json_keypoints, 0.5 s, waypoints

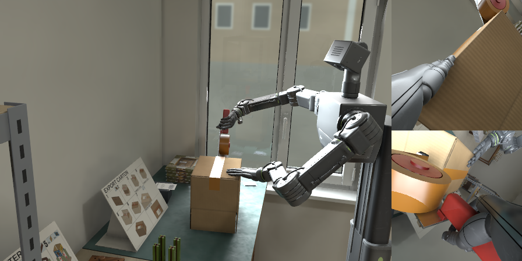R 541 -502 1195, 94 10 -33, -17 97 -19, 0, tips 20 28 105, 17 38 99, 8 22 82, 0 17 72, -11 20 69. L 436 -141 1018, 39 -26 -88, -73 49 -47, 25, tips 47 -87 62, 22 -121 81, 4 -129 85, -15 -122 81, -33 -103 72. Base. Camera 610 1476 1714, 3 -96 -26, -100 -3 2
{"right": {"points": [428.1, -513.9, 1233.8, 542.5, -511.7, 1196.6, 539.2, -492.3, 1192.7], "thumb": [19.6, 28.3, 105.1], "index": [17.2, 38.4, 98.9], "middle": [8.2, 21.9, 81.6], "ring": [-0.5, 17.5, 72.0], "little": [-11.1, 20.3, 69.0]}, "left": {"points": [388.6, -110.0, 1123.7, 419.3, -130.3, 1007.3, 452.2, -152.6, 1028.7], "thumb": [46.8, -87.4, 62.3], "index": [22.1, -121.1, 80.7], "middle": [3.6, -129.2, 84.9], "ring": [-15.0, -122.3, 81.4], "little": [-33.4, -103.2, 71.9]}, "base": [0.0, 0.0, 0.000]}

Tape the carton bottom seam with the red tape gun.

{"right": {"points": [429.4, -504.6, 1232.5, 543.7, -502.9, 1194.6, 540.4, -483.5, 1190.8], "thumb": [8.0, 40.2, 101.4], "index": [16.3, 29.0, 93.9], "middle": [11.3, 17.4, 71.8], "ring": [1.0, 15.9, 67.4], "little": [-7.3, 19.1, 64.0]}, "left": {"points": [391.1, -111.0, 1117.3, 422.1, -130.6, 1000.9, 454.6, -152.4, 1021.6], "thumb": [46.2, -87.4, 62.1], "index": [23.1, -120.1, 81.4], "middle": [3.6, -128.4, 85.8], "ring": [-14.8, -121.3, 82.4], "little": [-33.5, -104.1, 70.9]}, "base": [-0.1, 0.3, 0.000]}
